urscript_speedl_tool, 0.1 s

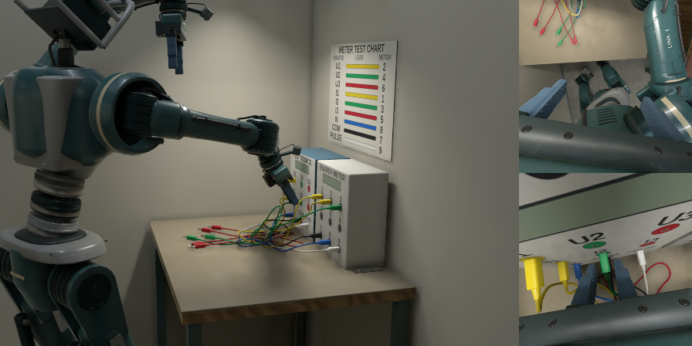R 106 412 1746, 49 86 15, 28 1 -96, 26. L -209 14 1498, 5 99 -14, 1 -14 -99, 110. Base. Camera 520, 0 19 98, 100 -1 0

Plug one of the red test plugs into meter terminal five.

speedl(in_tool([-0.026, 0.007, -0.077, 0.00, 0.00, 0.00]), a=5) # right
rq_move(195) # right
speedl(in_tool([0.000, 0.000, 0.000, 0.00, 0.00, 0.00]), a=5) # left
rq_move(0) # left
set_base([0.000, 0.000, 0.00])
